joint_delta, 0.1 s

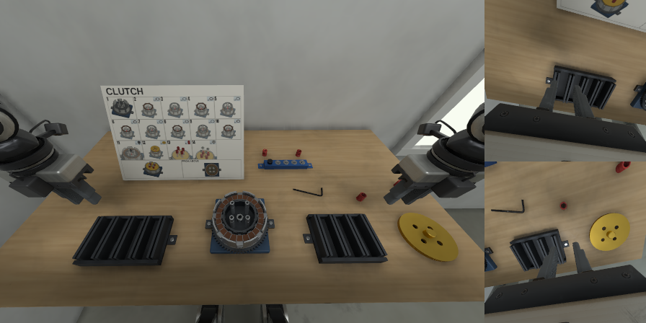R joints 104 90 -104 128 90 -90 38, 311 -361 981, 0 0 -100, 0 -100 0, 30. L joints 22 90 -22 128 90 -91 38, 310 360 982, 0 0 -100, 0 -100 0, 30. Torso joints 437. Base. Head 0 47. Camera 120 0 1310, 68 0 -73, 0 -100 0

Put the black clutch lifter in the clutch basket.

R496482498495500507513500 L500498500499499498500500 B500500500
